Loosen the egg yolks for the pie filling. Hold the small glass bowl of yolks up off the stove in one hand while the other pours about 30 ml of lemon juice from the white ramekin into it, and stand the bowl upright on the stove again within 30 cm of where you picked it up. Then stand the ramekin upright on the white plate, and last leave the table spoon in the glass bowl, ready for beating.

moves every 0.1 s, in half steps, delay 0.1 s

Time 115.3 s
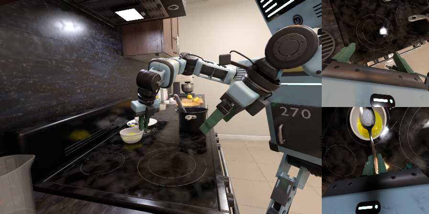C511 R478554412481594528580498560013e534485456 L533531348455576546571500570110e614523280

hold
hold
hold
hold
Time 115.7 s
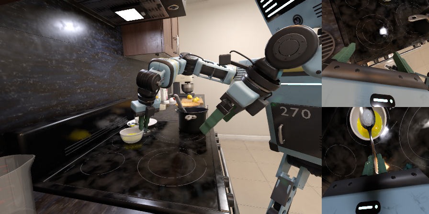C511 R478554412481594528580498560013e534485456 L533531348455576546571500570110e614523280

hold
hold
hold
hold
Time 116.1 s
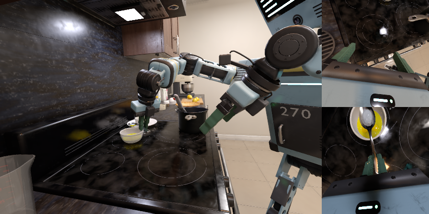C511 R478554412481594528580498560013e534485456 L533531348455576546571500570110e614523280

hold
hold
hold
hold
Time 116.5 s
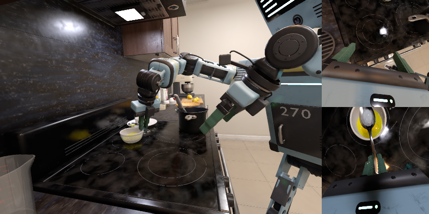C511 R478554412481594528580498560013e534485456 L533531348455576546571500570110e614523280

hold
hold
hold
hold
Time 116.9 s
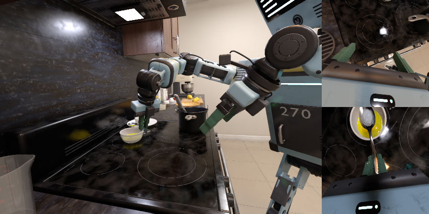C511 R478554412481594528580498560013e534485456 L533531348455576546571500570110e614523280

hold
hold
hold
hold
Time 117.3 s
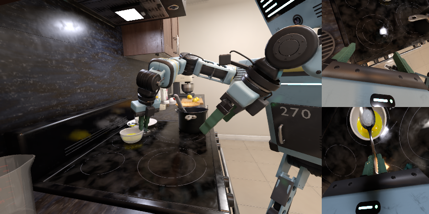C511 R478554412481594528580498560013e534485456 L533531348455576546571500570110e614523280

hold
hold
hold
hold
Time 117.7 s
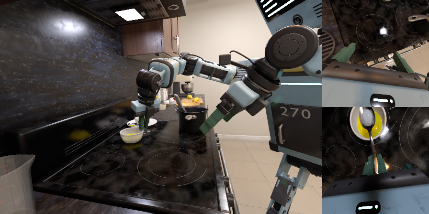C511 R478554412481594528580498560013e534485456 L533531348455576546571500570110e614523280

hold
hold
hold
hold
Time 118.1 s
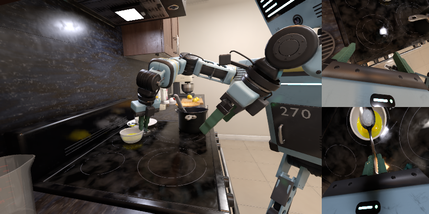C511 R478554412481594528580498560013e534485456 L533531348455576546571500570110e614523280

hold
hold
hold
hold
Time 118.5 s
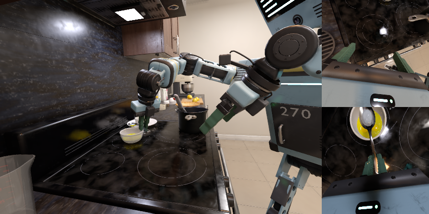C511 R478554412481594528580498560013e534485456 L533531348455576546571500570110e614523280

hold
hold
hold
hold
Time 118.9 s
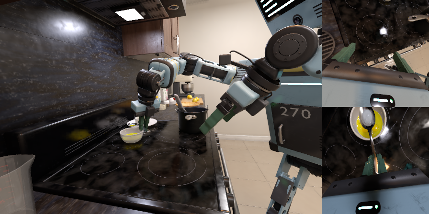C511 R478554412481594528580498560013e534485456 L533531348455576546571500570110e614523280

hold
hold
hold
hold
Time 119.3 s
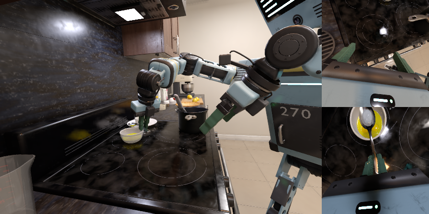C511 R478554412481594528580498560013e534485456 L533531348455576546571500570110e614523280

hold
hold
hold
hold
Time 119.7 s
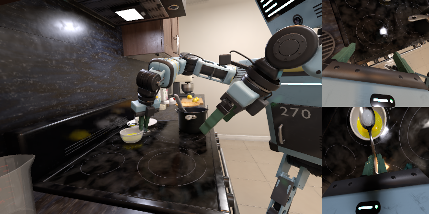C511 R478554412481594528580498560013e534485456 L533531348455576546571500570110e614523280

hold
hold
hold
hold
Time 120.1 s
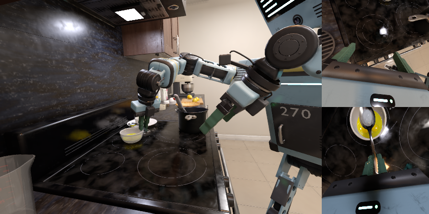C511 R478554412481594528580498560013e534485456 L533531348455576546571500570110e614523280

hold
hold
hold
hold
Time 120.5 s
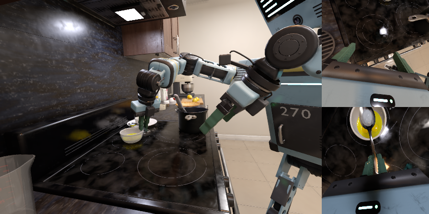C511 R478554412481594528580498560013e534485456 L533531348455576546571500570110e614523280

hold
hold
hold
hold
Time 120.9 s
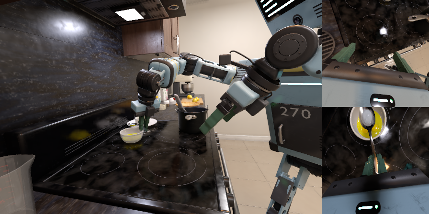C511 R478554412481594528580498560013e534485456 L533531348455576546571500570110e614523280

hold
hold
hold
hold
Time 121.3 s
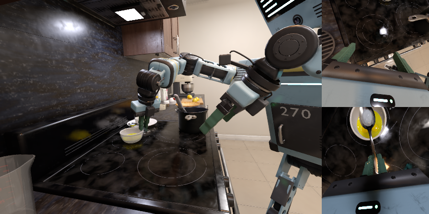C511 R478554412481594528580498560013e534485456 L533531348455576546571500570110e614523280

hold
hold
hold
hold
